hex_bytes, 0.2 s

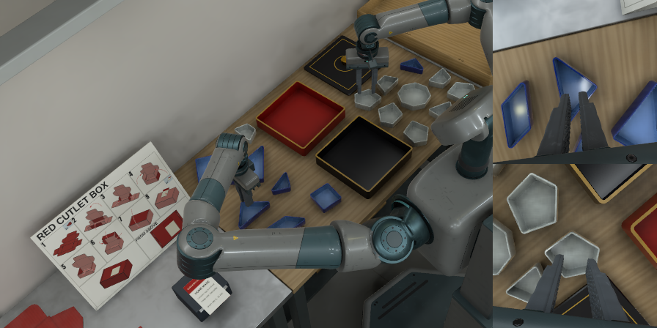R 177 1470 1340, 0 100 0, -100 0 8, 33. L -223 1456 934, 0 100 -1, -64 0 77, 13. Base. Camera 2419, -12 80 59, 99 15 0

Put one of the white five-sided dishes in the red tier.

800800800800800800BD97F980381F800800800E66800800800
